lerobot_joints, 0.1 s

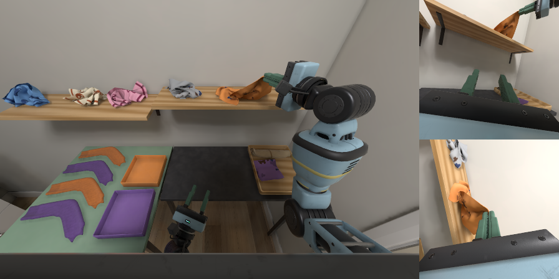R joints 51 3 -1 125 24 -79 -92, 551 -179 536, 92 38 -6, 7 1 100, 2. L joints 6 20 -52 101 -125 -42 130, 374 33 178, 86 -35 37, -38 -93 -1, 45. Torso joints 508. Base. Head 0 42. Camera 109 0 680, 74 0 -67, 0 -100 0
{"right_j1.pos": 50.9, "right_j2.pos": 3.5, "right_j3.pos": -1.0, "right_j4.pos": 124.7, "right_j5.pos": 24.5, "right_j6.pos": -79.3, "right_j7.pos": -91.7, "right_grip.pos": 2, "left_j1.pos": 6.1, "left_j2.pos": 20.1, "left_j3.pos": -52.0, "left_j4.pos": 101.1, "left_j5.pos": -125.5, "left_j6.pos": -41.7, "left_j7.pos": 129.9, "left_grip.pos": 41, "t1.pos": 508.1, "forward.pos": 0.0, "left.pos": 0.0, "turn_left.pos": 0.0, "pan.pos": 0.0, "tilt.pos": 42.0}

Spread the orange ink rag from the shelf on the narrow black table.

{"right_j1.pos": 57.4, "right_j2.pos": 3.1, "right_j3.pos": -2.5, "right_j4.pos": 124.4, "right_j5.pos": 24.2, "right_j6.pos": -87.5, "right_j7.pos": -88.8, "right_grip.pos": 3, "left_j1.pos": 6.1, "left_j2.pos": 20.2, "left_j3.pos": -52.0, "left_j4.pos": 101.1, "left_j5.pos": -125.5, "left_j6.pos": -41.7, "left_j7.pos": 129.9, "left_grip.pos": 41, "t1.pos": 508.1, "forward.pos": 0.0, "left.pos": -0.2, "turn_left.pos": 0.0, "pan.pos": 0.0, "tilt.pos": 42.0}
